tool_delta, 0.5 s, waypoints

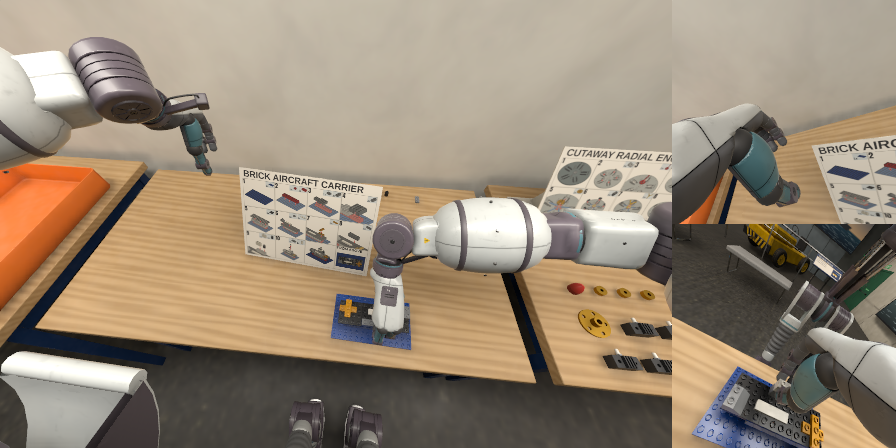R 121 639 147, 0 100 -2, -18 -2 -98, 10, tips 21 44 153, 30 73 155, 6 74 155. L -321 384 482, 0 100 0, 24 0 -97, 69, tips 21 -13 153, 30 -103 155, 6 -102 154. Base. Camera 734, 0 81 58, 100 0 0

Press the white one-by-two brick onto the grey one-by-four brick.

R499500510500500500490t504529489i499479492m500490496 L500500500500500500499t500500500m500500500 B500500500
